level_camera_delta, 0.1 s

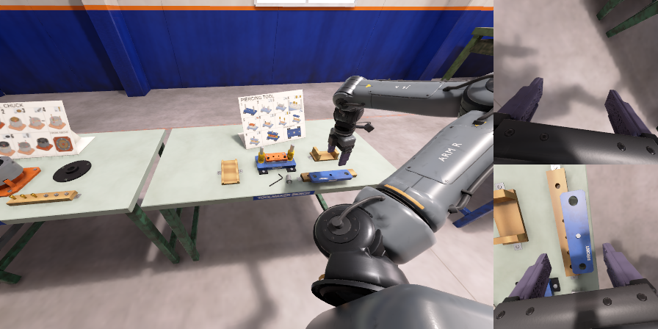R 388 458 545, 18 98 4, 15 1 -99, 78. L -356 761 -76, -15 94 31, 61 -16 78, 94. Base. Head -73 43. Camera 1506, 0 68 73, 100 0 0

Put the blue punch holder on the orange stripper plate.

R503550496499503500500 L500500500 B500500500 E501500
